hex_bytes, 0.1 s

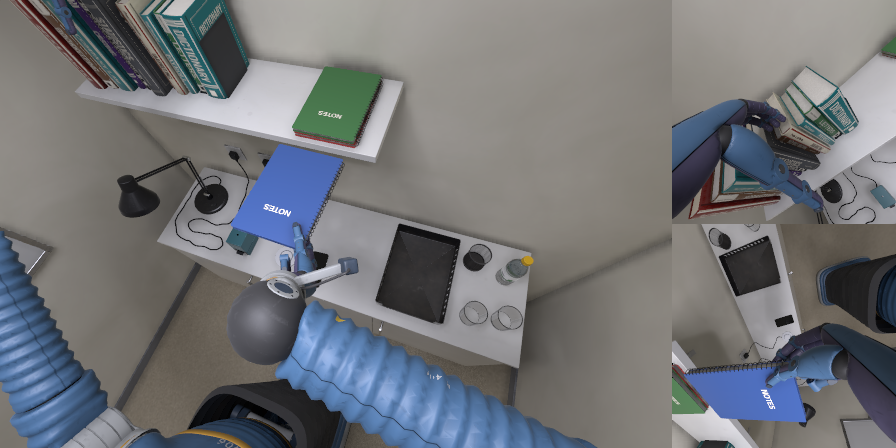R -122 491 219, -15 31 94, 4 95 -30, 10, tips 14 30 145, 23 55 142, 5 55 142, -9 36 57. L -488 283 617, 0 100 0, -34 0 -94, 116, tips 15 27 139, 23 -111 142, 6 -111 142, -10 -112 137. Camera 1234, -10 90 43, 99 11 0

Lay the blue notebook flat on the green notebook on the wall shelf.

7FA79F7ED800800800FFF800800800800800800800800800800800800800800800800800800000800800800800800800800800800800800800
